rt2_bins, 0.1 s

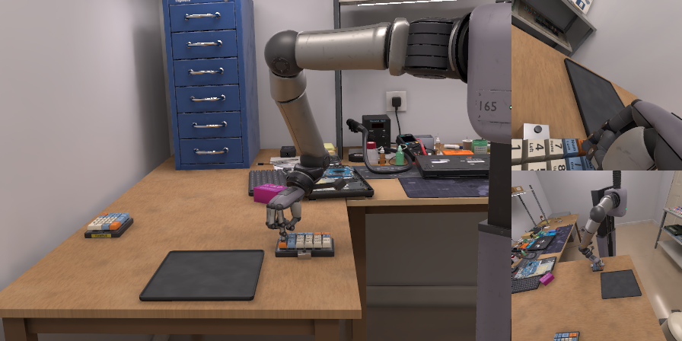R 175 -456 39, 23 10 -97, 97 -5 22, 0, tips 18 37 67, 15 41 105, 5 37 63, -9 34 55. Base. Camera 1040 461 464, -64 -74 -21, -75 66 -5

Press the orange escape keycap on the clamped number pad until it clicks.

0 128 128 137 128 128 128 255 128 128 128 128 128 128 128 128 128 128 128 128 128 128 128
